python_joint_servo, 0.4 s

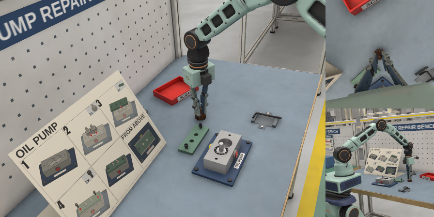R joints 24 54 6 76 -7 50 13, 597 -209 43, 1 -1 -100, -49 -87 0, 16. Torso joints 360. Base. Camera 194 620 702, 47 -68 -57, -86 -50 -11
arm.servo_j([0.419, 0.942, 0.112, 1.324, -0.122, 0.874, 0.231])
arm.gripper.move(0.016)
torso.move(0.360)
base.move(0.000, 0.000, 0.000)

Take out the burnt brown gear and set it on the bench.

arm.servo_j([0.416, 0.943, 0.110, 1.324, -0.123, 0.874, 0.234])
arm.gripper.move(0.032)
